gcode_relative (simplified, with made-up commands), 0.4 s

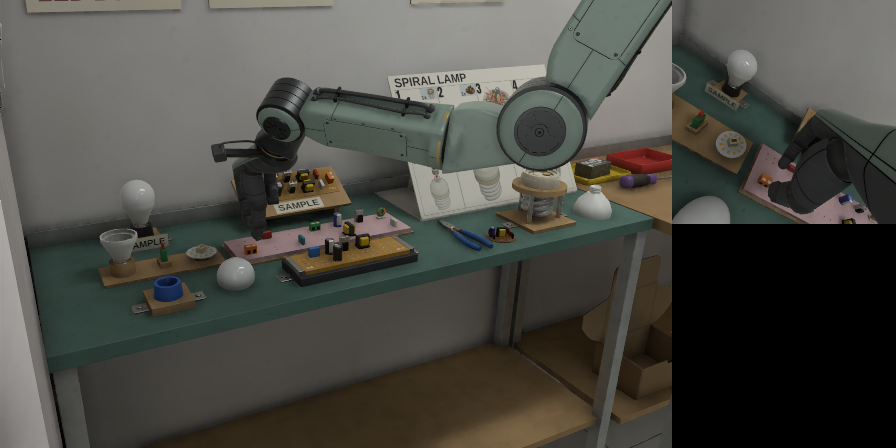R 621 -304 66, 3 -7 -100, 38 -92 7, 10, tips 20 35 149, 21 77 150, 8 52 90, -13 48 80. Base. Camera 482 715 472, 0 -93 -37, -100 0 1

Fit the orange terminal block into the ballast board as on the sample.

G91 G1 X5.9 Y-1.7 Z-7.7 A0.0 B0.0 C0.0 S10.3
